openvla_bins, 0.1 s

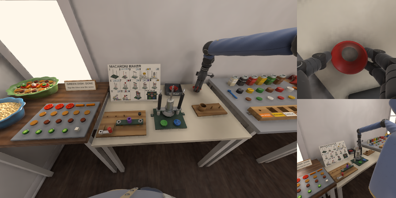R 457 -106 931, 0 74 68, -46 60 -65, 65, tips 0 -44 176, 15 44 178, -15 44 178. Head 8 42. Camera 586, 0 -74 -67

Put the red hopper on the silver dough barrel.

128 128 128 128 128 128 84 128 129 128 128 127 128 128 127 127 128 128
